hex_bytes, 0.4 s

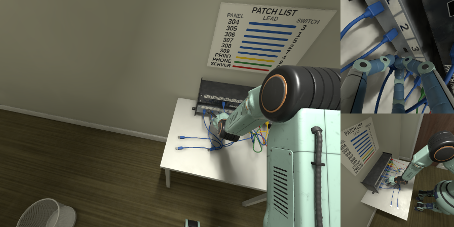R 280 673 504, 17 63 76, 91 -39 12, 4, tips 0 -13 147, 3 2 143, -9 10 146. Base. Camera 758, 0 79 62, 100 0 0

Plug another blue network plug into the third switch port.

80F808814800800800FFF8007E980881B8168127E080881E800800800
